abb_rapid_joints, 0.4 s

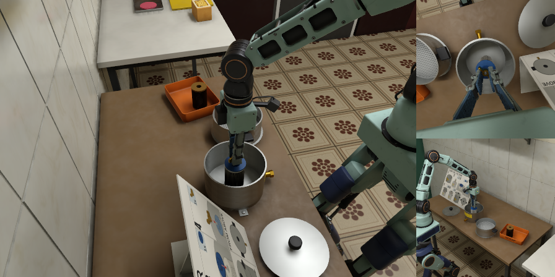R joints -21 31 -42 108 26 51 149, 482 -102 137, 0 0 -100, 5 100 0, 17. Torso joints 338. Camera 701 436 761, -19 -69 -70, -96 29 -3
MoveAbsJ [-20.6,30.6,-42.1,107.7,25.6,51.3,149.0], vmax, fine, tool0;
g_MoveTo 16.8;
Set_torso [338.4];

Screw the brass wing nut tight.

MoveAbsJ [-21.5,30.6,-43.0,108.0,26.7,51.2,152.9], vmax, fine, tool0;
g_MoveTo 45.1;
